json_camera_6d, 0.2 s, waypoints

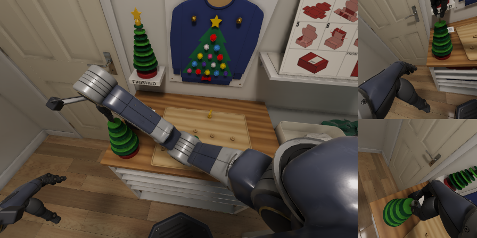R -253 -12 539, -3 65 76, -46 -68 57, 8, tips 15 30 124, 15 62 125, 6 45 64, -10 42 58, -22 41 52. L -363 238 439, 24 55 80, 37 71 -60, 96, tips 15 12 123, 21 -106 124, 4 -106 125, -13 -107 122, -28 -104 102. Base. Head -22 50. Camera 657, 0 -64 -77
{"right": {"position": [-0.253, -0.012, 0.539], "rotation": [-0.889, 0.330, -0.319, -0.458, -0.683, 0.569], "gripper": 0.008, "thumb": [0.015, 0.030, 0.124], "index": [0.015, 0.062, 0.125], "middle": [0.006, 0.045, 0.064], "ring": [-0.010, 0.042, 0.058], "little": [-0.022, 0.041, 0.052]}, "left": {"position": [-0.363, 0.238, 0.439], "rotation": [0.897, -0.440, 0.034, 0.371, 0.711, -0.597], "gripper": 0.096, "thumb": [0.015, 0.012, 0.123], "index": [0.021, -0.106, 0.124], "middle": [0.004, -0.106, 0.125], "ring": [-0.013, -0.107, 0.122], "little": [-0.028, -0.104, 0.102]}, "base": [0.000, 0.000, 0.000], "head": [-0.384, 0.872]}

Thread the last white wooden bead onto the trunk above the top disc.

{"right": {"position": [-0.254, -0.010, 0.540], "rotation": [-0.889, 0.329, -0.319, -0.457, -0.684, 0.569], "gripper": 0.000, "thumb": [0.017, 0.038, 0.122], "index": [0.016, 0.055, 0.123], "middle": [0.006, 0.045, 0.064], "ring": [-0.010, 0.042, 0.057], "little": [-0.021, 0.040, 0.053]}, "left": {"position": [-0.364, 0.238, 0.439], "rotation": [0.897, -0.441, 0.034, 0.372, 0.711, -0.597], "gripper": 0.096, "thumb": [0.015, 0.012, 0.123], "index": [0.021, -0.106, 0.124], "middle": [0.004, -0.106, 0.125], "ring": [-0.013, -0.107, 0.122], "little": [-0.028, -0.104, 0.102]}, "base": [0.000, 0.000, 0.000], "head": [-0.383, 0.872]}
